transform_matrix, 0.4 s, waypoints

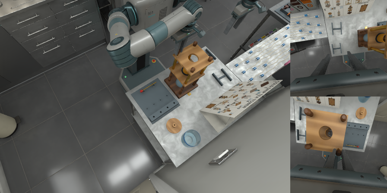R 427 -66 1167, 0 0 -100, 0 -100 0, 23. L 472 310 1165, 0 0 -100, 0 -100 0, 73. Base. Camera 805 -566 1901, -31 23 -92, 56 83 2
right matrix: 1.000 0.001 -0.002 0.427 0.001 -1.000 0.003 -0.066 -0.002 -0.003 -1.000 1.167; gripper: 0.023
left matrix: 1.000 0.001 -0.002 0.472 0.001 -1.000 0.001 0.310 -0.002 -0.001 -1.000 1.165; gripper: 0.073
base: 0.000 0.000 0.000

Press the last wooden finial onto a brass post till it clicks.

right matrix: 1.000 0.001 -0.002 0.429 0.001 -1.000 -0.007 -0.065 -0.002 0.007 -1.000 1.157; gripper: 0.014
left matrix: 1.000 0.001 -0.002 0.472 0.001 -1.000 0.000 0.310 -0.002 0.000 -1.000 1.165
